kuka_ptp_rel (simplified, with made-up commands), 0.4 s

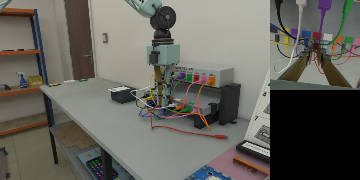R joints 24 43 87 0 50 -24, 819 -353 90, 0 0 -100, 0 -100 0, 15. Torso joints 22. Camera 268 -917 343, 56 79 -25, 81 -59 -4

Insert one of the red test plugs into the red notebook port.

PTP_REL {A1 -0.10, A2 0.43, A3 -0.80, A4 -0.01, A5 0.39, A6 0.11}
GRIP(0.0)
